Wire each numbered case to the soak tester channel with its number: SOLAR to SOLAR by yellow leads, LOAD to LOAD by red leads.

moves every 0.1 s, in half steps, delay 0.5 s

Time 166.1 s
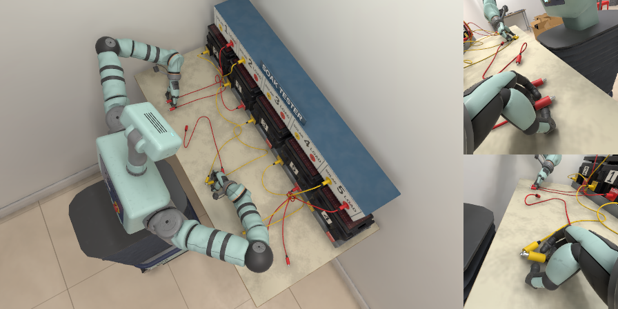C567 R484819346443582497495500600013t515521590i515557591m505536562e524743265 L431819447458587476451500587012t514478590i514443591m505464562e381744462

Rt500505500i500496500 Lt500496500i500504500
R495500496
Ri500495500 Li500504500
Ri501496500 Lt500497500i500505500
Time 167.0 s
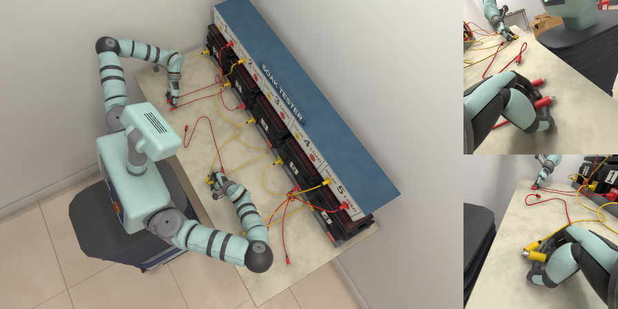C567 R484819346443582497495500600006t515526590i515553591m505537562e524743264 L431819447458588477451500587007t515475590i515447591m505464562e381744462

R498490499t503522486i505480485 Lt503480487i505519485m500500497
R499474502502494496500t502517491i503485491m500500497 L498494499t503478486i504519484
R501458507504488491500t502514493i503487493 L498488499t503481489i503518488m500500497
R503456512509476480500t501514494m500500497 L501476498502504496500t502485492i502514492m500500497
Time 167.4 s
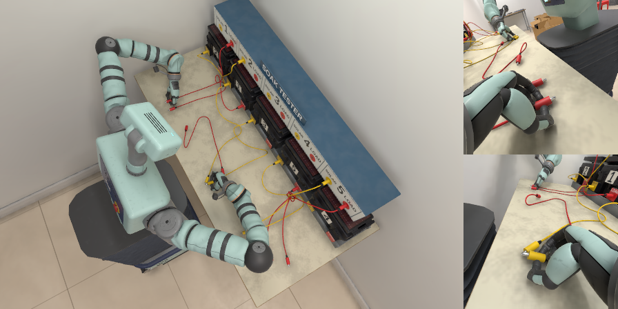C567 R484819346443582497495500600005t515526590i515551591m505537562e524743264 L431819447458588477451500587003t515473591i516451592m505464562e381744462

R503462514513462471500t501511495i503488494 L504464500505512489500t502490495i502510495
R502468516515456465500t500508497i502491496m500500497 L508462501507526479500i502510495m500500497
R502472516516454463500 L510470502510538472500
R504472515515454465500m500500498 L510476502514544467500
